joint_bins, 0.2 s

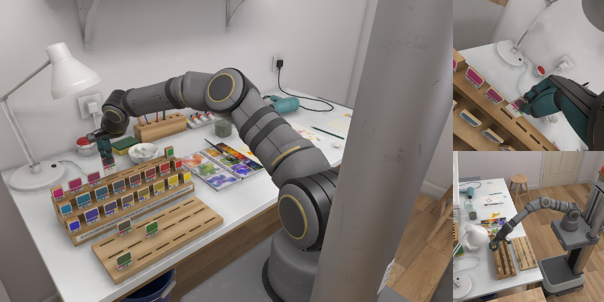R joints 15 64 44 60 -65 39 39, 690 75 147, -1 0 -100, 100 -1 -1, 0, tips 13 33 104, 18 45 106, 3 45 106. Torso joints 563. Base. Camera -129 366 634, 64 -59 -49, -67 -75 2

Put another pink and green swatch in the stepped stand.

128 128 128 128 128 128 128 0 128 128 128 128 127 128 128 128 128 128 128 128 128
